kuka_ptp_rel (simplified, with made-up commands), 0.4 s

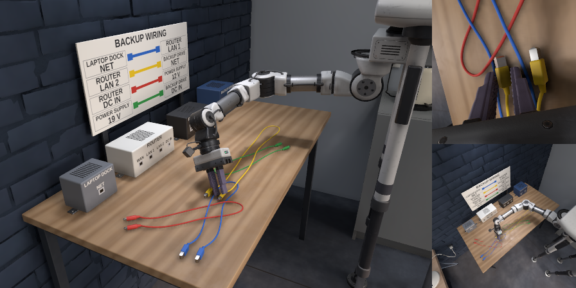R joints -6 86 -94 79 -62 67 -8, 559 505 22, -45 35 -82, 88 2 -47, 18. Torso joints 586. Base. Camera 158 1284 597, 42 -80 -43, -89 -46 -1

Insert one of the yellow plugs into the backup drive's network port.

PTP_REL {A1 0.05, A2 0.00, A3 -0.13, A4 0.65, A5 -0.20, A6 -0.39, A7 0.52}
GRIP(17.9)
